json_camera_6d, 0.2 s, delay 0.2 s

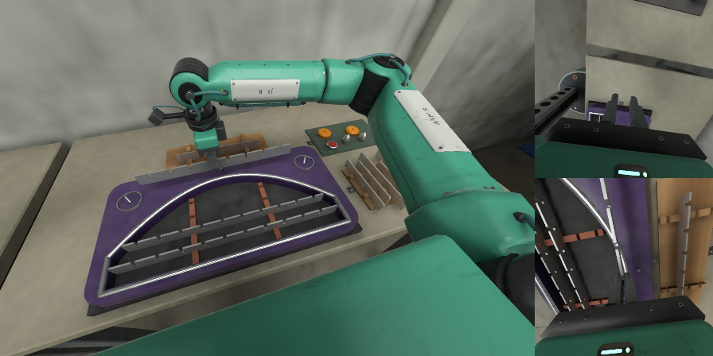R -144 -42 528, -2 65 76, -29 -73 62, 4. L -565 55 265, 0 64 77, -29 -74 61, 22. Base. Head -17 50. Camera 1347, 0 -64 -77
{"right": {"position": [-0.144, -0.042, 0.528], "rotation": [-0.956, 0.214, -0.201, -0.293, -0.732, 0.615], "gripper": 0.004}, "left": {"position": [-0.565, 0.055, 0.265], "rotation": [-0.956, 0.225, -0.190, -0.294, -0.736, 0.609], "gripper": 0.022}, "base": [0.000, 0.000, 0.000], "head": [-0.296, 0.874]}

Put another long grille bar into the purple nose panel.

{"right": {"position": [-0.121, 0.023, 0.479], "rotation": [-0.956, 0.220, -0.194, -0.293, -0.729, 0.618], "gripper": 0.000}, "left": {"position": [-0.565, 0.055, 0.265], "rotation": [-0.956, 0.224, -0.190, -0.294, -0.737, 0.609], "gripper": 0.022}, "base": [0.000, 0.000, 0.000], "head": [-0.296, 0.874]}
